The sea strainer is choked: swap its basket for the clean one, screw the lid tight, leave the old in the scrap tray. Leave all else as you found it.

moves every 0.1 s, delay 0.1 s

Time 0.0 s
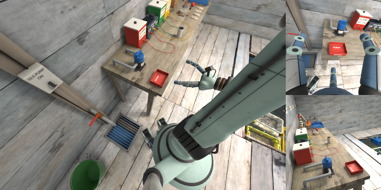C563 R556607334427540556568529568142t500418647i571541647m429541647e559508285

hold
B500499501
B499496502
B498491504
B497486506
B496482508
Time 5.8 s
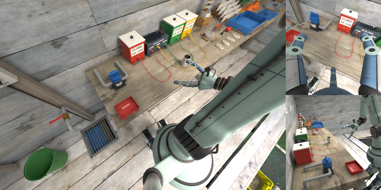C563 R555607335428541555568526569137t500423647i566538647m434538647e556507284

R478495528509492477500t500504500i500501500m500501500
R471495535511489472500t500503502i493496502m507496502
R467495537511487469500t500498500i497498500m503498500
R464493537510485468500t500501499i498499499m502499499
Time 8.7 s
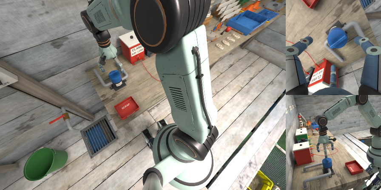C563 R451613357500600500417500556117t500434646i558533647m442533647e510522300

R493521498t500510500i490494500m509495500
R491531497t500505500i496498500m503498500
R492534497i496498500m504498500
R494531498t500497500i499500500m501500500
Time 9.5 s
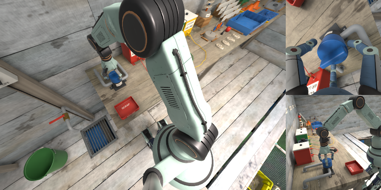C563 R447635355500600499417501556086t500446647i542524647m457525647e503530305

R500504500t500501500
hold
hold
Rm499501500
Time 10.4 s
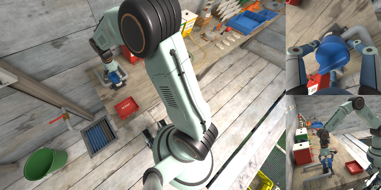C563 R447637355500600500417500556078t500453647i540523647m460523647e503530305

Rt500499500i496498500m501500500
Rt500505499i495497499m505497499
Rt500516498i484491497m517491497
Rt500524495i474485492m527484492
Rt500526493i471483489m530482489
R500499500500498500500
R500499500500492500500
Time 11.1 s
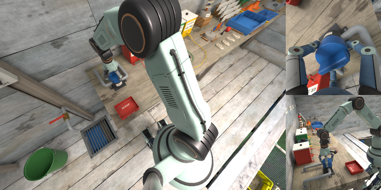C563 R447637355500600500417501556072t500455646i537522646m462522646e503530305

R500499500500483500500i472483490
R500499500500471500500t500524494i473482490
R500499500499461500500
R501499500499453500500
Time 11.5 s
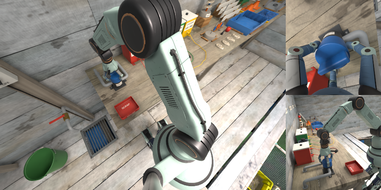C563 R447637355500600500404500526072t500455646i536522646m461521646e503530305

R501499500499450500500
R501499500499448500500
R501499500499448500500
R501499500499449500500
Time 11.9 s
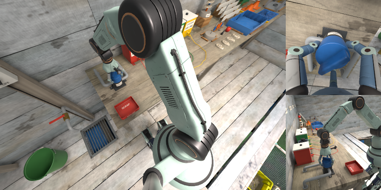C563 R447637355500600500412500453072t500455646i537522646m462522646e503529305

R501499500499449500500
R501499501499448499500
R501499501499448499500
R501499501499449499500
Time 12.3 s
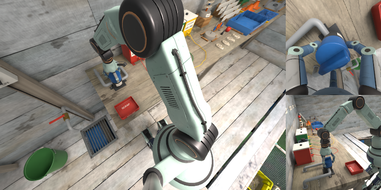C563 R448637355500600501470500404072t500455646i537522646m462523646e503529305

R501499501499450499500
R500499501499456499500i473481489
R500499501499464499500
R500499501499479499500
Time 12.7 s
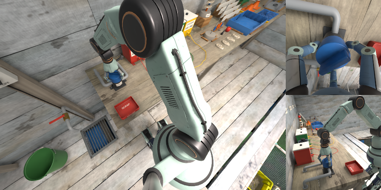C563 R448637355500600500540500408072t500455646i537522646m462523646e503529305

R500499501500493499500
hold
hold
Rt500512498i485490496m515490496
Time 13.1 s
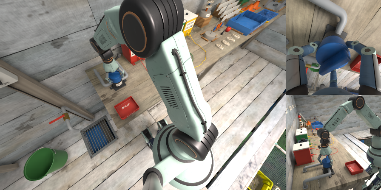C563 R448637355499600500551501414073t500455646i538522647m461523646e503529305

Rt500501500i500500501m500500501
Rt500498500i502501500m498501500
R500499500t500496500i503502500m497502500
Rt500492500i508504499m494503500
Rm494503500
Rt500496500i505502500m496501500
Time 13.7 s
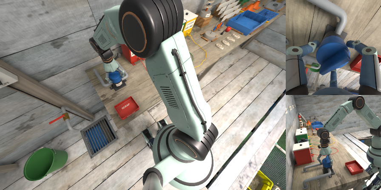C563 R448636355500600500550500414085t500449646i543525647m457526647e503529305

hold
hold
R500499500
R500495500
R499490500
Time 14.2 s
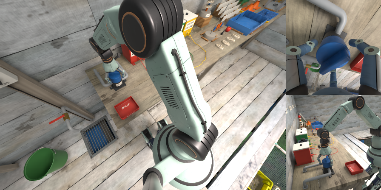C563 R448635355500600500550500414091t500447646i546527647m454526647e503529305

R499483500
R499475500
R502476494
R506488483
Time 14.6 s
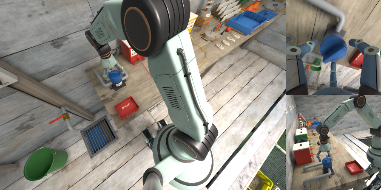C563 R448626354500600500550500414091t500447646i546527647m454526647e506525302

R503497476500501500500
R494500474500504500500
R492500473499507500500
R499500473499508500500
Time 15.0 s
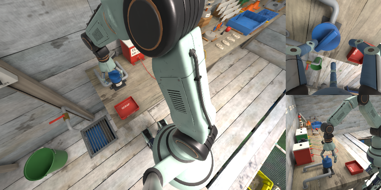C563 R447625343500600500545500411092t500445646i546527647m454526647e508521296

R510500477500507500500t500503500
R518499484500507500500
R522499495499507500500
R522499506499507500500t500504501
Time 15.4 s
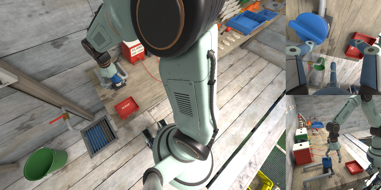C563 R453625337500600500535500406091t500446646i546527647m454526647e513517292

R517499515500507500500t500503501
R508499523500508500500
R496500525500508499500t500499500
R485500524500507499500t500497500
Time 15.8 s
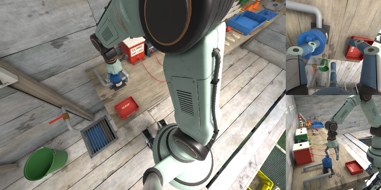C563 R457625345500600500524500403087t500451647i546527647m454526647e513518295

R477500516500507500500t500496500
R472500506501507500500t500495500
R472500496501507500500t500495499
R475500485500507500500
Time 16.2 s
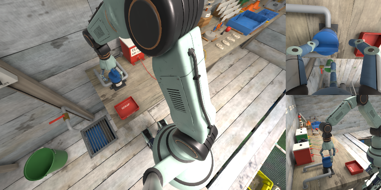C563 R446625348501600500514500401091t500446647i546527647m454526647e506524299

R483500478500507501500
R494499474501507501500
R505499476500507500500t500503500
R515499481500507500500t500504500
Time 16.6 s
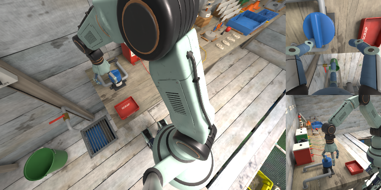C563 R443625338500600500502500400093t500443646i546527647m454526647e506521295

R520499491500507500500t500505500
R523499501500507500500t500505501
R520499512500507500500t500503501
R513499521499508500500
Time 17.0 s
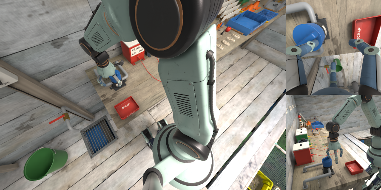C563 R451624338500600501492501400088t500450647i546527647m454526647e512518293

R502500525499508500500t500498500
R491500527500507500500
R481500522501507500500t500496500
R474500513501507500500t500496500
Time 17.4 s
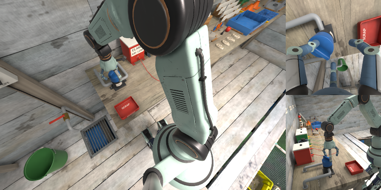C563 R448624348500600500480500402088t500450647i546527647m454526647e508522298

R471500502500507500500t500496500
R472500491500507500500t500497500
R479499482501507500500
R489499477501507500500t500501500
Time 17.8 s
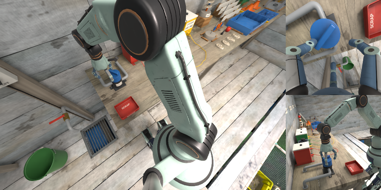C563 R437624345500600500470500405093t500443647i546527647m454526647e502526298

R500499476500507500500t500503500
R510499479500507501500t500504500
R517498486500506501500t500505500
R520496494499506500500t500505499
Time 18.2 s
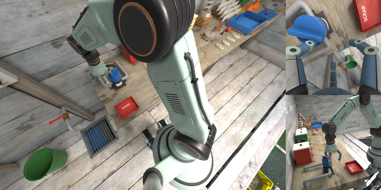C563 R440623337500600501460500408091t500447647i546527647m454526647e506521294

R516491500499509499500
R508484502500514500500
R504482511500521500500t500498500
R505487527500527500500t500498501
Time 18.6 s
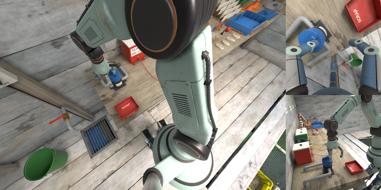C563 R445617339500600500441500419089t500449646i546527647m454526647e510519293

R506495538500530500500
R506503540501531499500
R505514531501530499500
R503526516501530500500
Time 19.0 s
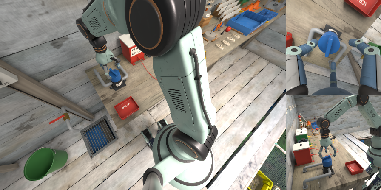C563 R447619354501600500411500454090t500447647i546527647m454526647e507524300

R501532505501531500500
R500532501501531500500
R500525500501527501500
R500516499501520501500
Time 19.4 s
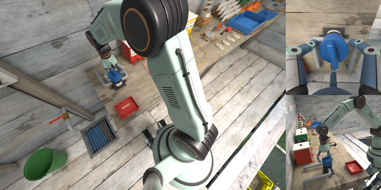C563 R447632355500600500400500497090t500447647i546526647m454526647e504528304

R500508499500513500500
hold
R500501500500501500500
hold
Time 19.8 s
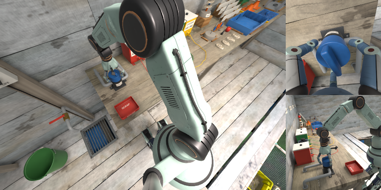C563 R447634355500600500400500509090t500447647i546526647m454526647e504529305

hold
Rt500505500i496498500m504498500
R500500500500498500500
R500500500500496500500t500505500i496498500m504498500
R500500500500492500500t500505500i496498500m504498500
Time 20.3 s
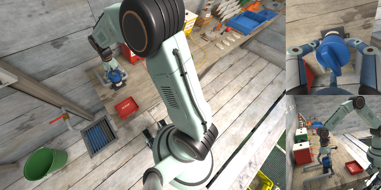C563 R447634355500600500400500506082t500452647i543525647m457525647e504529305

R500499500500478500500t500505500i496497500m504498500
R500499500500464500500t500500499i496497500m504498500
R500499500499456500500t500499500i500499500m504497500
R500499501499451500500t500504499i495497499m505497499
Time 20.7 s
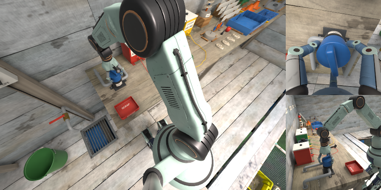C563 R447634355500600500409500459077t500453646i540524647m460523647e504528304

R500499501499450500500t500515498i484490497m516491497
R500499500499450500500t500523495i472484492m527485492
R500499500499450500500t500525494i469481489m530483489
R500498500500449500500
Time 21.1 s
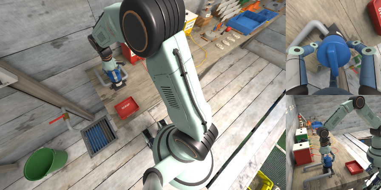C563 R447633355500600500462500407073t500456646i539524647m462521646e504528304

R500498500500450500500
R501498500499451500500i470480489
R501498500499456500500
R500499500499465500500
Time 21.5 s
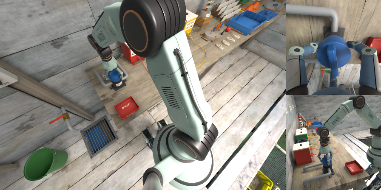C563 R447633355500600500534500406072t500456646i539524647m462521646e504528304

R500499500500480500500
R501499500500493500500
hold
R500500500
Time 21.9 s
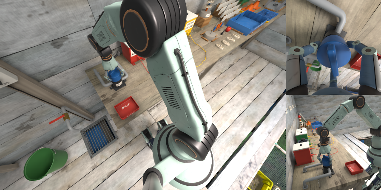C563 R447633355500600500550500414072t500456646i539524647m462521646e504528304

R500499500
R500495500
R500489500
R503477500500501500500
R508467499500503500500
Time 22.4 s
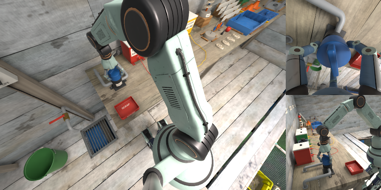C563 R448627355500600500550500413072t500456646i539524647m462521646e506526303

R521470497500509499500m529485490
R534480495500514499500
R541490495500517500500
R543497495500518500500
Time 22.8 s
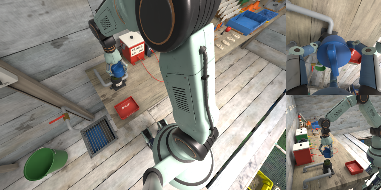C563 R461618354500600500532500405072t500456646i539524647m463522646e515518297

R540503495500518500500
R536508495500518499500
R532515496500518499500
R527521496500519500500
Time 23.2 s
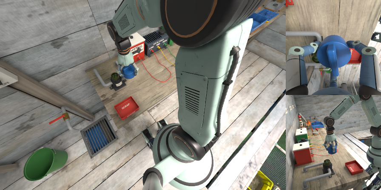C563 R477622352500600500505500400072t500456646i539524647m463522646e523514293

R519529497500518500500
R512537498500518499500
R505543499500517499500
R501545500500516500500
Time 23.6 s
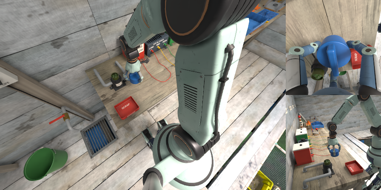C563 R483637351500600500477500403072t500456646i539524647m463522646e521517298

R500541500500514500500
R500534500501512500500
R500524500501508500500
R500516499500504500500
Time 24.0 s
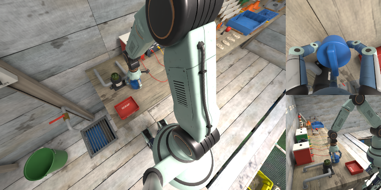C563 R483653352500600500460500408072t500456646i539524647m463522646e516523306

R500510500
R501506500i469482489m529484490
hold
R500501500
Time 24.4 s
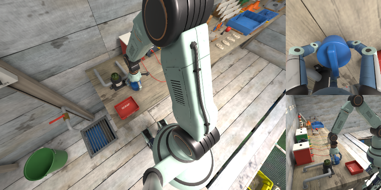C563 R484655352500600500459500409072t500457646i539524647m463522646e515525308

R500501500500500500500
hold
R500500500
hold
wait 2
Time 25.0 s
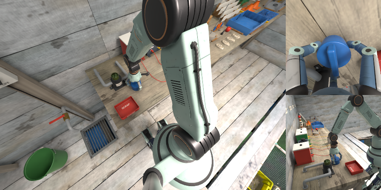C563 R484655351500600500459500409072t500457646i539524647m463522646e515524307

R500500500
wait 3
Rt500522494i470482490m528485491
Rt500511498i485491497m514493497
R500501500500499500500t500499500i500500501m500500501
R500500500t500498500i502501500m498501500
R500499500500498500500t500496500i503502500m496502500
R500495500t500493500i505503499m494503499
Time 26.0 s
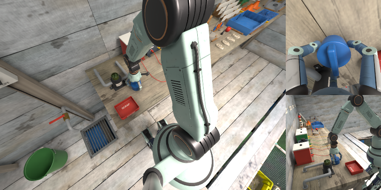C563 R484655351500600500461500408078t500454646i542525647m460523647e515524307

R500488500500498500500i505502500
R500475500500497500500t500496500i502500500m497502500
R500462500499495500500t500499500
R500453500499494500500
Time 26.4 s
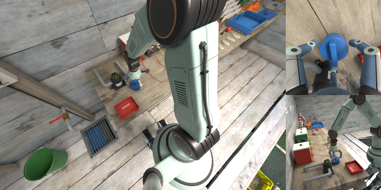C563 R483644351500600500465500406088t500448646i545527647m455526646e519519302

R498450500500493500500
R489452502500490500500
R477460504500487500500
R462476505499485499500
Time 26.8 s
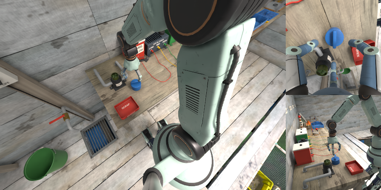C563 R478624352500600501480500402088t500448646i545526647m455526646e523514294

R452492506499483499500
R448499507500483500500
R452501507500484501500
R460501505500486501500
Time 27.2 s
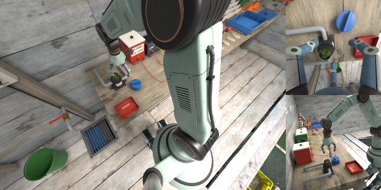C563 R457621354501600500505500400088t500448646i545526647m455526646e512521299

R469501504500489501500
R481500503500494500500
R490500501500497500500
hold
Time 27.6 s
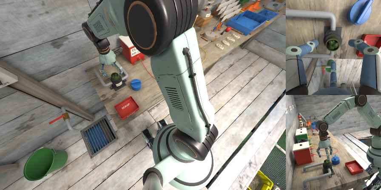C563 R448622355501600500517500401088t500448646i545526647m455526646e507525301

hold
R500500501
hold
R500501500t500506500i495497500m505497500
R501504500t500512500i490494500m510494500
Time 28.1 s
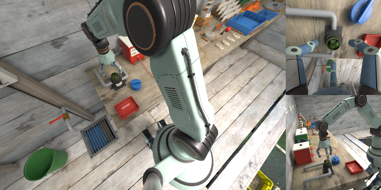C563 R447622355500600500517500401088t500448646i545526647m455526646e506525302

R501508500t500512500i490494500m510494500
R501515500t500501500i499499500m501499500
R501520500t500507499i491494498m509494498
R501521500t500504500i496497500m504498500
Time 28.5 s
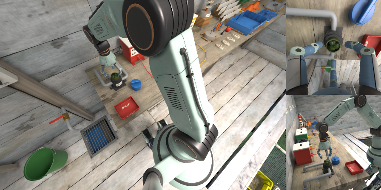C563 R448627355500600500517500401069t500458647i537522647m463521647e505527303

R501519500t500508499i490494498m510494498
R500513499t500500501i499500500m500500501
R500507500i501501501
Ri503502501m497502501
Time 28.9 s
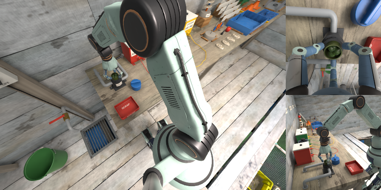C563 R448633355501600500517500401054t500464646i530517646m470517646e504528304

hold
hold
Rt500506500i496497500m504498500
hold
Rt500506500i496497500
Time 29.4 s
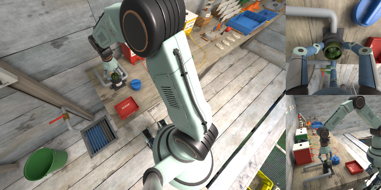C563 R448634355500600500517500401052t500467647i530517647m470518646e504528304

Rt500506500i495498500m504497500
Rt500506500i495498500m500499500
Rt500501499i495498500m499500500
Rt500505498i495497498m505496498
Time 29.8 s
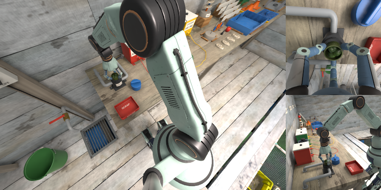C563 R448634355500600500517500401048t500470648i526516647m470518647e504528304

Rt500511496i489492495m515491495
Rt500518493i482488491m522487491
Rt500518493i481488491m523487491
R500497500t500518493
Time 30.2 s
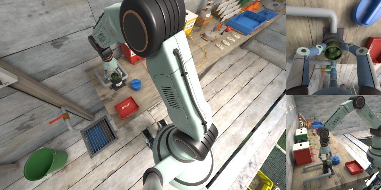C563 R448634355500600500517500401044t500471646i525514646m472517646e504528304

R500493500
R500484499i480489491m521486491
R500473499
R500465500
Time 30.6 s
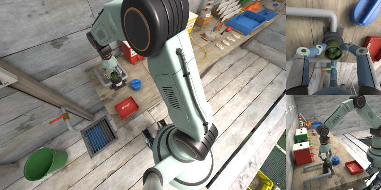C563 R448627355500600500517500401044t500471646i525514646m473517646e506526303

R500462501
R501464497500499500500
R504465490500497500500
R509474477500494500500
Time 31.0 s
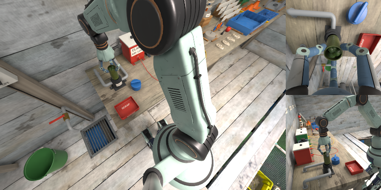C563 R449611353500600500519500402044t500471646i525514646m473517646e510521298

R515487463499491500500
R519496453499488500500
R520499451500487500500
R520499451500487500500
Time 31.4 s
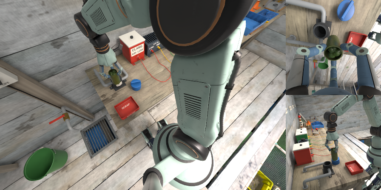C563 R457608335500600501535501406044t500471646i525514646m472517646e521511286

R520500451499487499500
R519503451499487499500
R519507453499488500500
R517516459499490500500i480490491m520485491
